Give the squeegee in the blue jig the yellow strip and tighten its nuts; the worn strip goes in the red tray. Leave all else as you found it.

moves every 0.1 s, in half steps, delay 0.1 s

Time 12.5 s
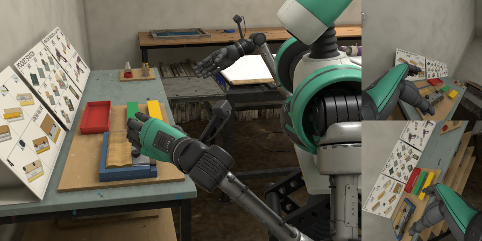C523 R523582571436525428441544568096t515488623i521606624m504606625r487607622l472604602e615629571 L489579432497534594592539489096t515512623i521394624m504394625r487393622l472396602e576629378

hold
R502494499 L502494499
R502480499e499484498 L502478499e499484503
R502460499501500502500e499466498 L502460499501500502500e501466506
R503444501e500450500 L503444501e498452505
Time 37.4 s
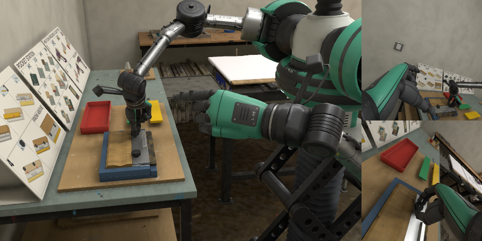C523 R461620516500600500498500600020t515529624i523565625m506563624r490540565l479539558e508537552 L512557409461534586589539525072t515512623i515395624m506456575r490460566l478461559e613606395

Rt506540480i497479492m499481491r500500497l501501498
Rt508535484i497480493m499483493l500500498
Rt508530487i498484494m499487494r500500497l500500498
Rt507524491i498487496m500491496r500500497l500500498
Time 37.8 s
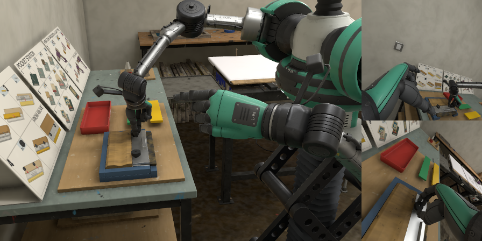C523 R462620516500600501498499600016t512532623i524565625m506562624r490540561l479540555e508537552 L512557409461534586589539525072t515512623i515395624m506456575r490460566l478461559e613606395

R498498501500482500500t507516495i499491498m500494498l500501498
R501498502500452500500t506510497i499494498m500497499r500501497l500501498
R501498502498420501500t505507499i499495499m500498500l500501498e511482554
R501500502498398501500t502505499i499496499m500499500e518494582
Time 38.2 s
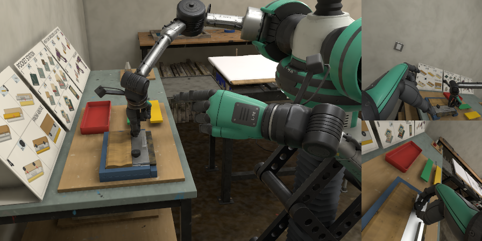C523 R462620516500600501485499599018t515531624i524566625m506562625r490541558l479540553e509536554 L512557409461534586589539525072t515512623i515395624m506456575r490460566l478461559e613606395

R501498502498386501500t500509498i499493498m500498499r499502499l500501499e526502598
R502498499498380501500t499511497i499492498e537514608
R504498498498380501500t499513496i499490497m500496498
R503498497498380501500t499516495i498488497m500494498e554524607 Le500502500
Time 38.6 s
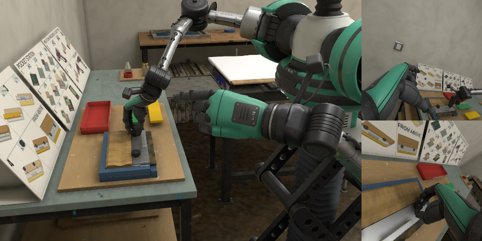C523 R461620517500600501422500562019t518531624i524567625m506563625r490542556l478542551e513536572 L512557409461534586589539525072t515512623i515395624m506456575r490460566l478461559e613607395

R504498498498380501500t500518494i498487496m500492497
R504496498497380499500t501518494i498486496
R505496498497392499500
R503496497496410500500t502516495i498486496
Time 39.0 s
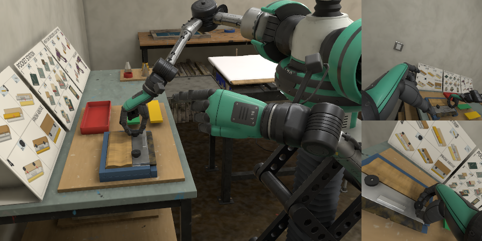C523 R461620518500600502401501484018t516532624i524567626m506563625r490543556l478542551e524539591 L512557409461534586589539525072t515512623i515395624m506456575r490460566l478461559e613607395

R505496496496424502500t501515495i498487496e514492516
R505496496496432502500t501513496m500493497
R503496497498434501500t502512496i499489497e501512502
R501496497499434498500m500494497e499538503
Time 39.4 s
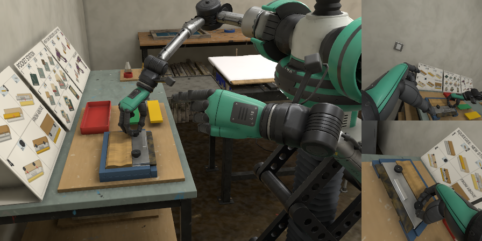C523 R461620518499600502425501433018t515532624i523567625m506563625r490543556l478542551e528538595 L512557409461534586589539525072t515512623i515395624m506456575r490460566l478461559e613606395

R502496499499434498500t502512496i499490497e496554500
R502496499499426498500e489558490
R502496499499412498500t501514496i499489497e476558471
R502496499499398498500t501517495i498487496m500492497
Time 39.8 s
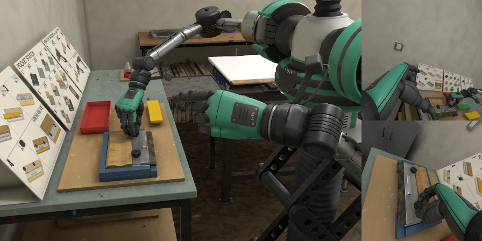C523 R460620518499600502464501407018t516532624i524567625m506563625r490543556l478542551e527547594 L512558409461534586589538525072t515512623i515395624m506456575r490460566l478461559e613607395

R502496499498388496500t501518494i498486496
R504496498498382496500t501516495
R503496497501380497500t501514495i499487496m500492497
R504496498502386499500t501509497i499492498m500495498e446504382
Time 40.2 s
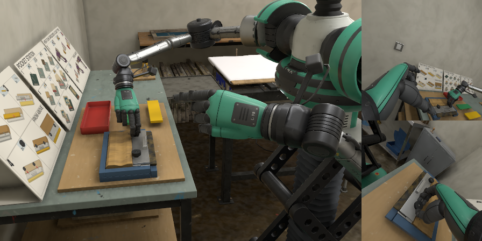C523 R460620517499600501537501407018t515532624i523567626m506563625r490543556l478542551e518555581 L512558409461534586589539525072t515512623i515395624m506456575r490460566l478461559e613607395

R502496499502400499500t501502500i500499500m500499500
R503496501502426499500t501500500i500502500m500501500
R503496501502460499500t500499500i500502500m500502500
R502498504t500499500i500502500m500502500
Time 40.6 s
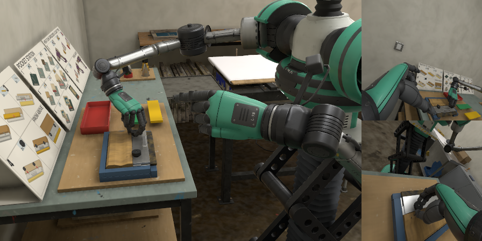C523 R460620516500600500585500447020t516531624i524567626m506564625r490543556l478542551e510556561 L512558408461534586589538525072t515512623i515395624m506456575r490460566l478461559e613607395

R501500502500498500500t500498500i500503500m500503500
R501500502t500492500i500507500m500508500r500499502l500499502
Ri500505500m500509500r500499504l500499503
Rt499494500i500502500m500506500l501497504
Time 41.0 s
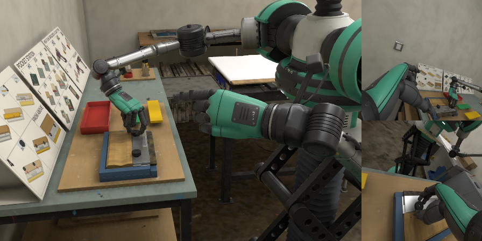C523 R461620517500600500590500457028t516527624i524572626m506568625r490542556l478541551e509556559 L512557409461534586589539525072t515512623i515395624m506456575r490460566l478461559e613607395

Rm500501500r500499507l501499505
Rt500498500r500499505
Rt500499500r500499505l500500503
Rr500500502
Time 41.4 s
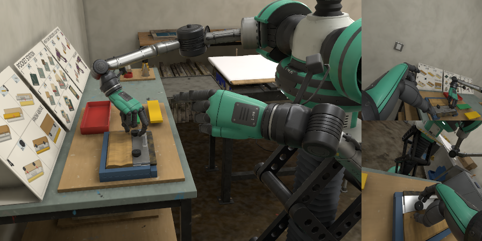C523 R461620517500600500590500457037t515521624i524574626m506574625r490541563l479539557e509556559 L512557409461534586589539525072t515512623i515395624m506456575r490460566l478461559e613607395

Rl500500502
Rr500500501
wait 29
R500494500500516500500
R502486499500536500500
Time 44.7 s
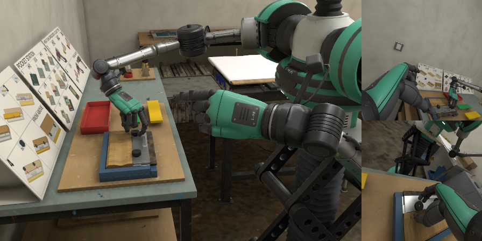C523 R461620517500600500590500457038t515521624i524574626m506573625r490540566l478539560e509556559 L512557409461534586589539525072t515512623i515395624m506456575r490460566l478461559e613607395

R502478499500568500500e520486576
R505472496500592500500e533482601
R505472491498610501500e545480611
R507476482497616499500e552482604
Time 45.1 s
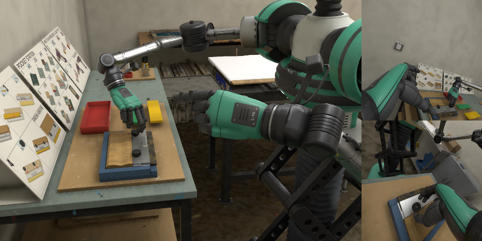C523 R461617517500600501572501431038t515521624i524574626m506573625r490540566l478539560e513554572 L512558409461534586589539525072t515512623i515395624m506456575r490460566l478461559e613607395

R508480474497614499500e555480590
R509486470498608501500e548478570
R507490471498598501500e537476549
R507494471496588502500e524476531
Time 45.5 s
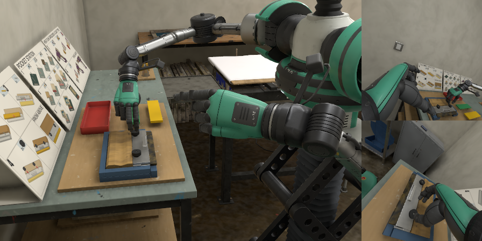C523 R462613512501600502494502400038t515521624i524574626m506573625r490540566l478539560e522550589 L512557409461534586589539525072t515512623i515395624m506456575r490460566l478461559e613607395

R507496471498580501500e514476516
R509500470498576501500
R507498471500576500500
R507500471500576500500
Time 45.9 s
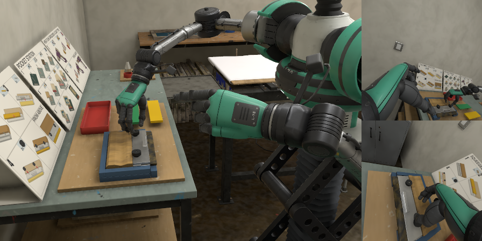C523 R463612508501600501446501416038t515521624i524574626m506573625r490540566l478539560e525546593 L512557409461534586589539525072t515512623i515395624m506456575r490460566l478461559e613606395

R506500469502584499500
R506500464502596499500
R505500461503608501500
R503502457503614501500e440508393
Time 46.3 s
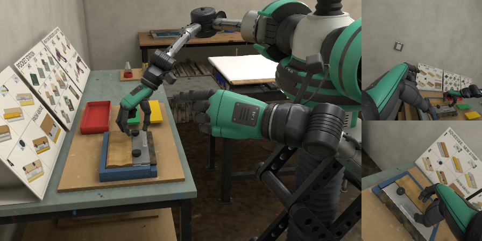C523 R464612501501600501406501466038t515521624i524574626m506573625r490540566l478539560e520545586 L512557409461534586589539525072t515512623i515395624m506456575r490460566l478461559e613606395

R505504456503618501500e442510368
R504504455503622501500e452516357
R506502454503622501500e467522351
R507508457504622498500e481520353
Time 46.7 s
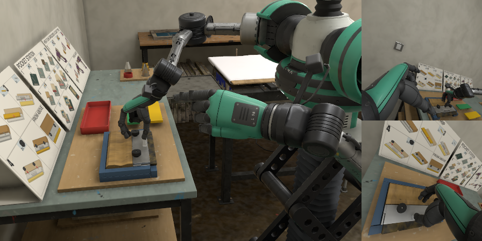C523 R465612492499600499410500544038t515521624i524574626m506573625r490540566l478539560e510548563 L512557409461534586589539525072t515512623i515395624m506456575r490460566l478461559e613606395

R507512462503620497500e495498354
R504516470503618497500e507498366
R502516475502608499500t500502500i500498500m500499500e516516388
R503526481500588500500t501510498i499494499m500495499r500500498l501500499e519536415
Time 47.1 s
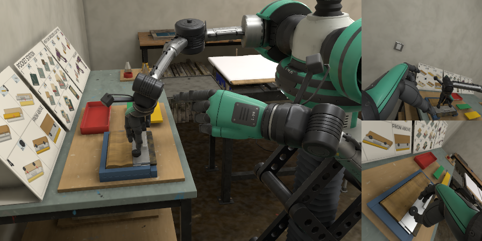C523 R466614484500600500471500596038t515521624i524574626m506573625r490540566l478539560e508549535 L512557409461534586589539525072t515512623i515395624m506456575r490460566l478461559e613607395

R501526488500560500500t500504500i500495500m500496500r500499500l501500500
R500522496500530500500t500503500i500495500m500495500r500500501
R500514500500512500500t499501501i500496500m500496500r500500501
Ri500495500m500495500
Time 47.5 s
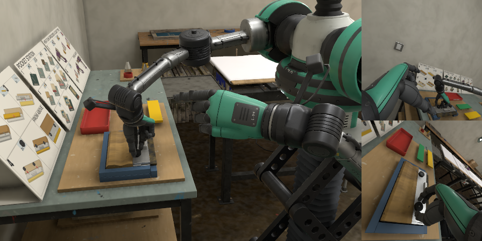C523 R466619482501600501516499599028t515526624i524569626m506569625r490540566l479539559e511555522 L512558409461534586589539525072t515512623i515395624m506456575r490460566l478461559e613607395

Rt500503500i500500499m500501500
Rt501510497i499495498m500495498r500500499l500500499
R499502498t503526490i498486495m499487494r500500497l500500498
Rt505539480i497478492m499479490l500500497
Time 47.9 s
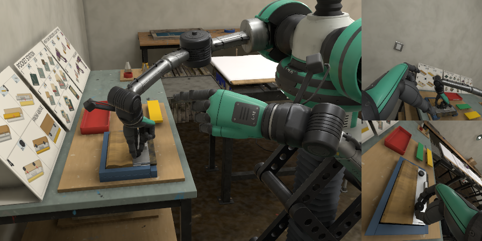C523 R466620482500600500518500598022t515529624i524566625m506567625r490540566l479540559e511555522 L512557409461534586589539525072t515512623i515395624m506456575r490460566l478461559e613607395

Rt506543476i497475491m499477489r500500497
Rt506542476i496475490m500477489r500500497l501500498
Rt505541477r500500497l501501498
Rt505537481i496479492m499480491r500500497l501501498
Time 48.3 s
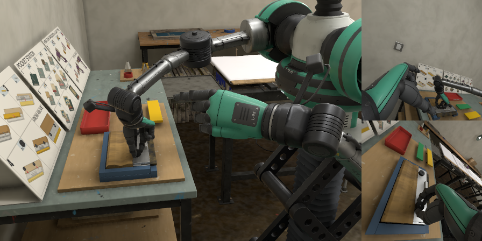C523 R466620482500600501518499598017t516533623i525564625m507565624r490540562l479540556e511556522 L512557409461534586589539525072t515512623i515395624m506456575r490460566l478461559e613607395

Rt504533485i499482494m495483493r500500497l500500498
R504500498500498500500t503526490i500487496m495486495l500500498
R504500498500476500500t502518493i499491497m497490496r500501497l500500498
R504500498500446500500t502512496i500494498m499492497l500501498
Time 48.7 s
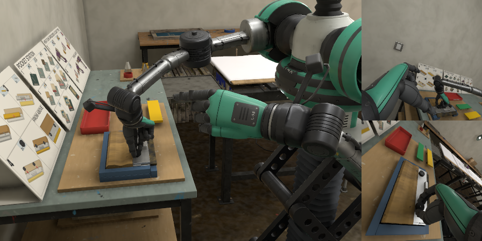C523 R466620482500600500518500598018t515532624i523563625m508566625r490540559l479540554e511555522 L512557409461534586589539525072t515512623i515395624m506456575r490460566l478461559e613607395

R504500500500414500500t501509497i500495498m500494498e482472563
R505500502499394498500t500512497i499493498m500492498r500501499l500501499
R505500502499382498500t499521493i498488497m500488496r499502499e485456585
R505500502499380498500t499530487i497484494m499485493
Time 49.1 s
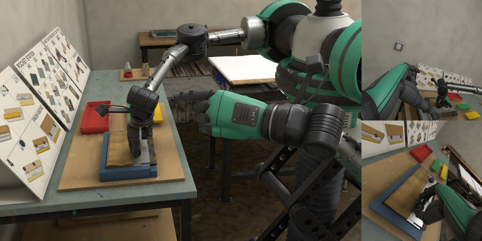C523 R466620482500600501467499594019t518531623i524564625m506565625r490541557l478541552e508551532 L512558409461534586589539525072t515512623i515395624m506456575r490460566l478461559e613607395

R506502504500380500500
R506502504500380500500t498528489i498484495m500485494e505470601
R506500504499380498500t497527489
R506500504497380499500t497526489e520478605
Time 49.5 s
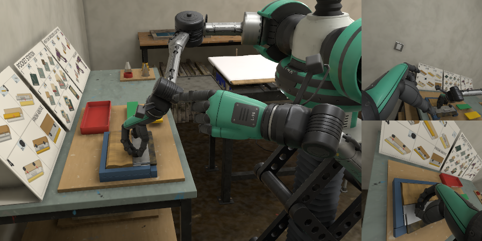C523 R466620482500600501413499549017t519532623i523564625m505564624r490542556l478542551e507544551 L512558409461534586589539525072t515512623i515395624m506456575r490460566l478461559e613607395

R504502505497380499500t497523491i498486496m499487495
R504502505497382499500t497517494i498489497m499489496r500501499l500500499
R504502505497396499500t497512496i499492497m499491497e520482550
R502500505497416499500t497508498i499493498m500492498 Le500500500
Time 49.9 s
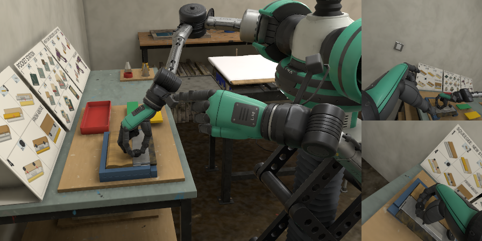C523 R466620482500600501405500469017t516533623i524564625m506566625r490543556l478542551e512541569 L512558409461534586589539525072t515512623i515395624m506456575r490460566l478461559e613607395

R500500504498428501500t498506498i499495498m500493498e506478508
R497502503498434501500t500508498i499494499m500490497
R495498504500436500500t501510497i499494498e503524512
R495500502500436500500t502516495i498492498m500488496e499566512
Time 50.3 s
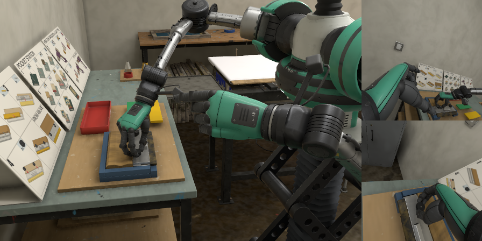C523 R467620482500600501443501418019t513531624i524563625m506567626r490543555l478542550e513537572 L512557409461534586589539525072t515512623i515395624m506456575r490460566l478461559e613606396

R495500504499436498500t501516495m500490496e499580507
R495500502500426500500t500515495i499494498e499586492
R495500502500412500500t499514496m500491497e494584466
R494500501497398499500t499513496m500492497
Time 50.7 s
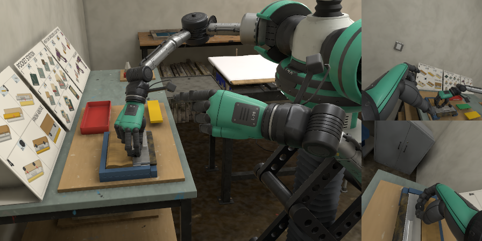C523 R467620483500600501479501402018t515531624i524563625m506565625r490543555l478542550e513551573 L512558409461534586589538525072t515512623i515395624m506456575r490460566l478461559e613607395

R494502501499390498500
R495502498499390498500t499508498i499496499m500495498
R495502498499402498500t500501500i500499500m500499500
R497500499499424498500t500499500i500501500m500501500
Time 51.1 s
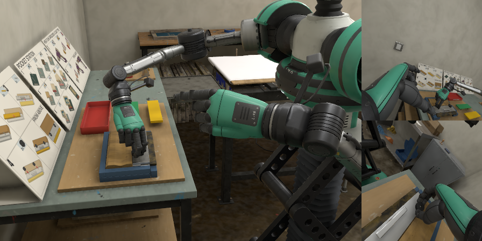C523 R466620483499600501547501412018t516531624i524563625m506565625r490543555l478542550e509560557 L513557409461534586589539525072t515512623i515395624m506456575r490460566l478461559e613607395

R499500498502458499500t499499500i500501500m500502500
Rt498498500i500502500m500502500
Rt498498500i500502500m500503500
Rt498492500i499508500m500507500r500498502l500499502
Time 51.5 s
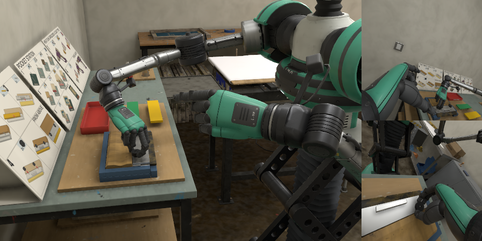C523 R466620482500600500580500441023t517528624i525565625m507567625r490543555l478542550e508560544 L512557409461534586589539525072t515512623i515395624m506456575r490460566l478461559e613607395

Rt499492500m500505500r500499504l500499503
Rt500494500r500498507l501498506
Rt500498500r500499506l501500504
Rr500499503l501500502
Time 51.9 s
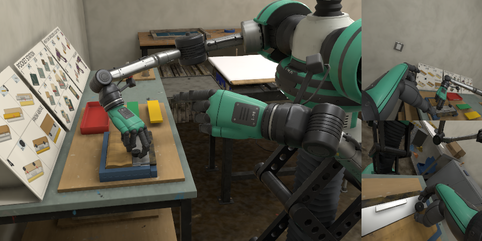C523 R466620482500600501580500440037t515520624i524573625m507573625r490542560l478540554e508560543 L512557409461534586589539525072t515512623i515395624m506456575r490460566l478461559e613607395

Rr500500502l500500502
Rr500500502
hold
Rr500500502l500500502
hold
Rl501500501
hold
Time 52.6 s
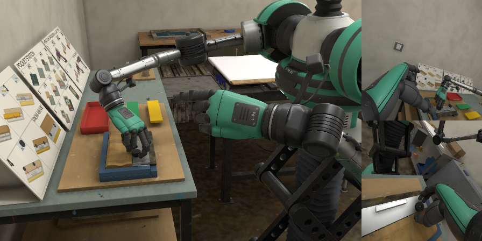C523 R466620482500600501580500440038t515520624i524573625m507573625r490541566l479539560e508560543 L512557409461534586589539525072t515512623i515395624m506456575r490460566l478461559e613607395

Rl501499501
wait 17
R500494500500506500500 Lt500495502i500511502
R499488503500512500500 L499500503t500489502i500517502
R500478504500526500500e500486544 L496504511497500499500t500489501i500516501
R501470506500540500500t500503500i500497500m500497500e501484563 L490512522494500496500t500488500i500511500
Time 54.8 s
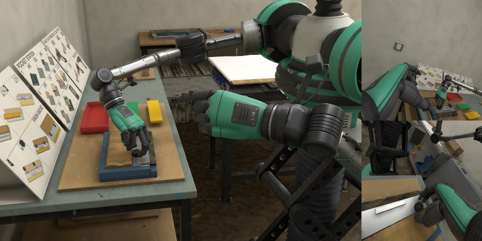C523 R466619482500600501578500437038t515520624i524573625m507573625r490541566l479539560e508560545 L512558409461534586589539525062t515507624i515405626m506456575r490460566l478461559e613607395

R503464512498560501500t500509500i500492500m500495500e507484591 L481522537490502493500t500490500i500511500
R507464516498576501500t500507500i500495500m500495500e517484608 L471532552487502490500t500489500i500512500
R510466522497588499500i500495500m500495500e527478617 L463540569484502488500t500489500i500511500
R515470524496592500500t500504500i500496500m500495500 L458546579483500486500t500490500i500512500
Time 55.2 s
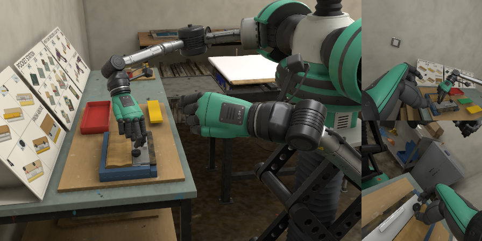C523 R466612485499600501542501409025t515527624i524567625m507568625r490541566l479539560e510557561 L508563417464542584591535522037t515492625i515422626m506456575r490460566l478461559e612606394

R516476526492592501500t500505499i500497499m500497499l500500499 L456550585481502487500t500490500i500506500
R521482528486590504500t502522493i498489497m499490496r500500498l500500498 L455552586480502485500t500491500i500506500
R525486526483584505500t500502499i500498499m500498499r500499500l500500499 L456550583480502485500t500490500i500504500
R531492526481576506500t501513495i499493498m500493497r500500499l500500499 L455548581480500485500t500495499i500509498
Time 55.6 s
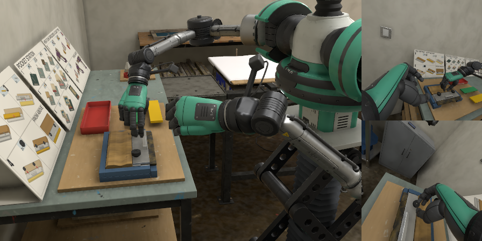C523 R469608490496600496481496402005t516540621i523559624m506560623r490541565l479539559e518552583 L499574434471555578595528516021t515480625i515431626m506456574r490460566l478461559e607604391

R533496525479572507500t499494502i501503501m500502501r500500501l500500501 L457548580481500487500t500499500i500502500
R533498525478570510500t501508497i499496499m500496499r500500498l500501499e551526552 L455548581481500487500t500497500
R533502525478566514500t499489504i501505502m500505503r500500501l500500501e549540542 L456550583481502487500t501482495i502515495m500500498r500500498l501500499
R528506525478562520500e542544532 L454550584478502485500t500499500i500499500m500500499r499500500l501500500
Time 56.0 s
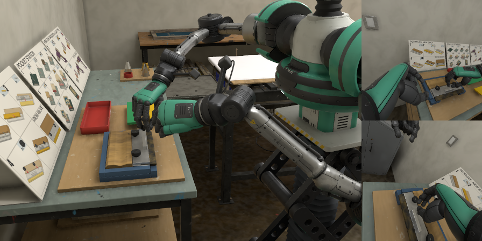C523 R475607495485598487437480425001t516542621i523558624m506558623r490540564l478539558e529552596 L491584450477568570597521511014t515475625i515435626m506456574r490460566l478461559e594603392

R528510523478556529500e534536522 L453550586478502485500t499501501m500500501
R529516522477550538500 L453552586480500485500t499507502m500500501r500500501l500500501
R529520520478544545500 L455552586481500487500
R528524518477540547500 L457550582480500489500
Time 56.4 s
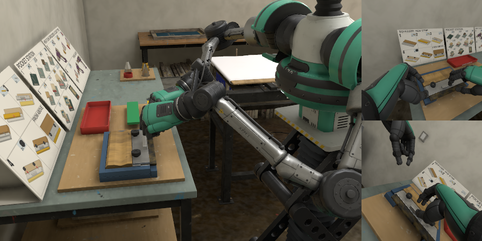C523 R480609499458589482422454456016t515531624i524562625m506563625r490540566l478539560e537560602 L482595466486578560599512508012t515472624i516434625m506456574r490460566l479461559e579603400

R526526515478536549500 L464548577481498491500
R523530514480532550500 L470544570482496495500
R518536512483526551500 L476542565485492500500
R517540508485520550500e498572455 L482540558486490504500e474494531
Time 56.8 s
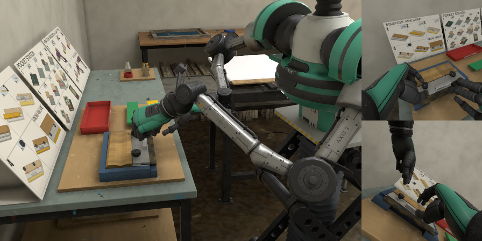C523 R484612502431570482433429479017t515531625i524562625m506563625r490540566l478539560e539573598 L476604479490585551599507507012t515472624i516434625m506456574r490460566l479461560e568602412

R513540505488514547500e495562454 L488536551487490506500e478492520
R510538502493510543500 L488530542489492505500
R504530500495506533500 L492524532493494503500
R502520499496504521500 L495516524495496502500
